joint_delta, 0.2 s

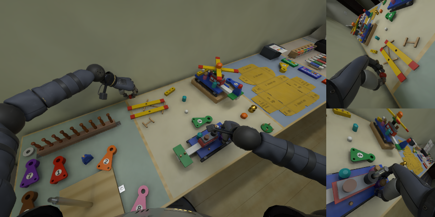R joints 21 64 -51 134 17 -84 82, 405 -278 55, -2 -2 -100, 94 -34 -1, 28, tips 15 26 124, 23 69 125, 6 68 124, -10 43 57, -22 41 52. L joints 70 41 -80 74 99 -48 -61, 639 185 89, 25 6 -97, -20 98 0, 11, tips 16 -35 124, 24 -62 125, 7 -61 125, -10 -42 56, -22 -42 51. Torso joints 676. Base. Head 0 52. Camera 126 0 621, 62 0 -78, 0 -100 0

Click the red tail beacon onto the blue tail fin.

R502500501502502497499505t500498500i500502500m500502501r500498507l501498506 L496579520600525460468489t501487495i499505498m500506498r500499499l500500500 B500500500 E500499
